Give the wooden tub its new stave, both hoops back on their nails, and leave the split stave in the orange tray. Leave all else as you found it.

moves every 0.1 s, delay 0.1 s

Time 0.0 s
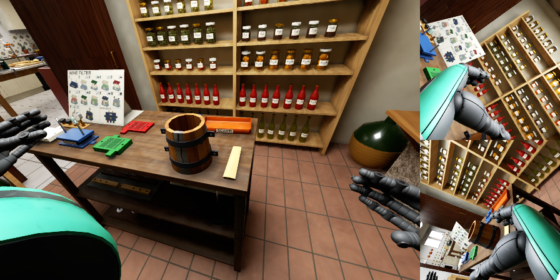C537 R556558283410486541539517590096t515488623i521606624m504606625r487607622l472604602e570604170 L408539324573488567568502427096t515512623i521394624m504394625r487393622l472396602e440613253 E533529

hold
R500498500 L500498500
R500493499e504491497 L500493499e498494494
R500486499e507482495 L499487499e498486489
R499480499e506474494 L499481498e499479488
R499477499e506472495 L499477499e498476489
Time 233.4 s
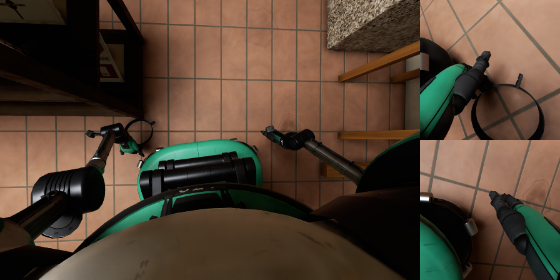C594 R577689234474573437529568567030t556604574i527643597m504653602r483645598l461623585e607566206 L416720245500594533498467594000t556396574i519417626m500415626r478422620l460378585e435592220 E492562

L499502498i501506499m500511498
L498502498498500500500m500510498
L499501497498500500500i501504500m500510498
L499501497498500500500m501510498
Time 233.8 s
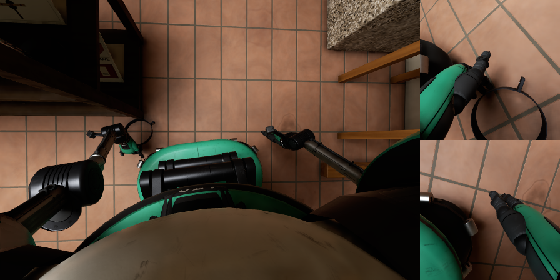C594 R577689234474573437529568567030t556604574i527643597m504653602r483645598l461623585e607566206 L416721243501595530498470595000t556396574i519423625m500422625r478422619l460378585e434591223 E492562

L499501497m501510497
L499500499499500500500m501508497
L499500500m501509497
Lm501509497
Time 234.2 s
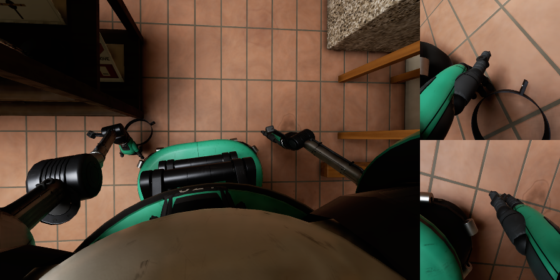C594 R577689234474573437529568567030t556604574i527643597m504653602r483645598l461623585e607566206 L416721242501596528498472596000t556396574i519424625m500429623r478422619l460378585e434591226 E492562

Lm501509497
Lm501510496
Lm502510496
Li502507500m503507502r506506502
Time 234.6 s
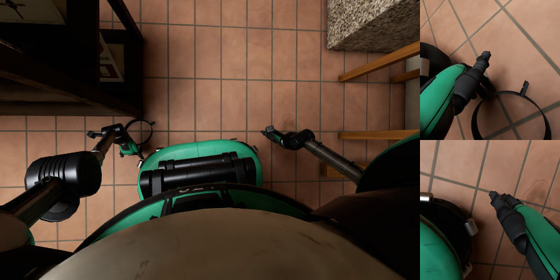C594 R577689234474573437529568567030t556604574i527643597m504653602r483645598l461623585e607566206 L416721241501596527498473596000t556396574i519424625m500432622r478422619l460378585e434591227 E492562

Li503507501m504507502r506505503
Li502512498r507511499
Li500513497r504513497
Li499513496r503514496
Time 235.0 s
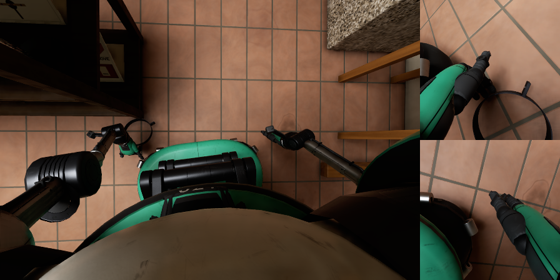C594 R577689234474573437529568567030t556604574i527643597m504653602r483645598l461623585e607566206 L416721241501596527498473596000t556396574i522432625m503431626r484428622l460377585e433591227 E492562

Li499511497m500508497r502511497
Li500512497r502510497
Li500512496m501506498r502510497
Li499512496m501505500r501510496
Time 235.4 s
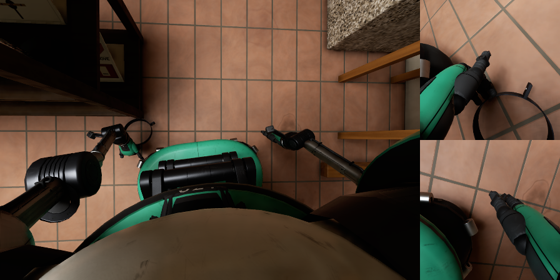C594 R577689234474573437529568567030t556604574i527643597m504653602r483645598l461623585e607566206 L416721241501596526498474596000t556396574i522441623m503435624r487442618l460378585e433591227 E492562

Li498512495m502504501
hold
Li499509496m501503500r501506498
Lm501505499r501503499
